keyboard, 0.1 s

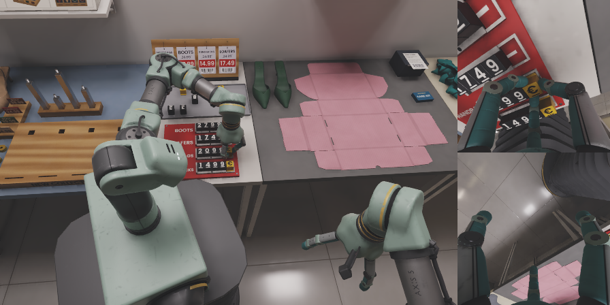R 287 660 184, 0 100 0, -39 0 92, 142, tips 0 -82 147, 71 41 147, -71 41 147. L 33 878 607, -1 100 -2, 100 1 9, 21, tips 0 16 144, 18 -9 145, -17 -9 145. Base. Camera 915, 3 83 56, 100 -4 0

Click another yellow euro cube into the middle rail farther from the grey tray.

L> f3 x15
